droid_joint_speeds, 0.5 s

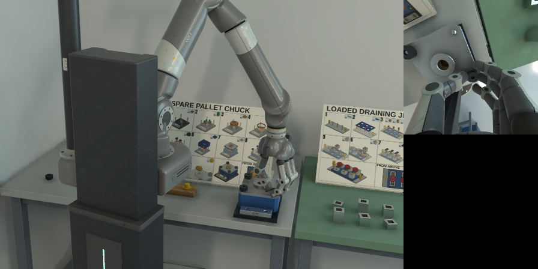R joints 6 32 -40 128 29 35 17, 365 -283 849, -1 -4 -100, -20 -98 4, 21, tips 0 -19 175, 30 14 176, 0 25 179, -30 15 176. Torso joints 743. Base. Camera -1125 -732 1575, 85 41 -34, 44 -90 3

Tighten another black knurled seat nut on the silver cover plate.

[-0.40, 0.34, -0.52, -0.08, 0.36, 0.45, 1.61, 0.96, 0.000, -0.007, 0.002, 0.000, 0.003, 0.001, 0.000, 0.005, 0.003, 0.000, 0.004, 0.002, 0.000, 0.000, 0.000, 0.000]
